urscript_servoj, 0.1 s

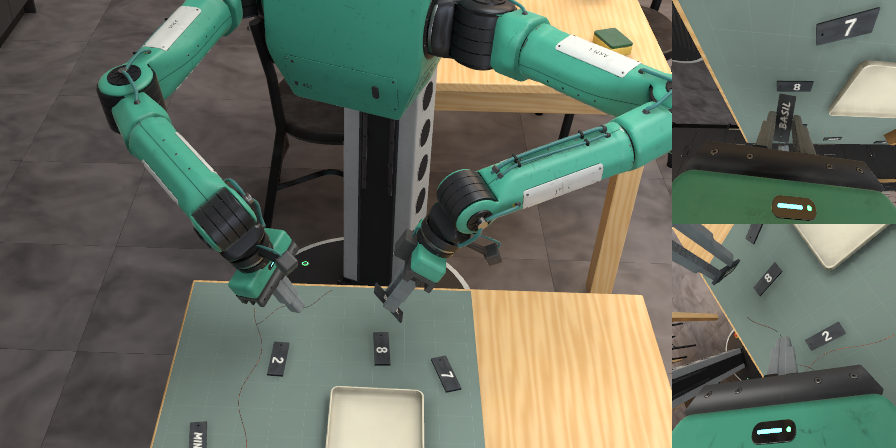R joints 83 1 -86 59 -72 80 -27, 626 145 85, -28 37 -89, 94 -6 -32, 0. L joints 98 69 -105 114 98 -53 148, 557 283 94, 23 -42 -88, 95 30 11, 24. Torso joints 563. Camera 1530 641 1071, -71 -33 -63, -42 91 0
servoj([1.4550, 0.0169, -1.5007, 1.0352, -1.2551, 1.4028, -0.4741]) # right
rq_move(255) # right
servoj([1.7018, 1.1961, -1.8408, 1.9938, 1.7138, -0.9320, 2.5815]) # left
rq_move(200) # left
set_torso([0.563])

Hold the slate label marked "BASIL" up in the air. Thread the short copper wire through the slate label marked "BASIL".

servoj([1.4506, 0.0155, -1.4946, 1.0430, -1.2430, 1.3607, -0.3225]) # right
servoj([1.6852, 1.1972, -1.8256, 1.9847, 1.7301, -0.8805, 2.7047]) # left
rq_move(255) # left
